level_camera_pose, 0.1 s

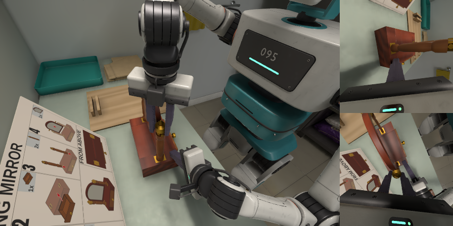R -9 331 277, 0 100 1, 98 0 -22, 31. L 42 488 292, -34 60 72, -25 -80 54, 0. Base. Camera 1367, 4 70 71, 100 -6 0
R498583319500600501598500478031 L510622323466560572475420554000 B500500500

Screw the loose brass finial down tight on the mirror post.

R497583319499600501590501457046 L510625323466562571473421556000
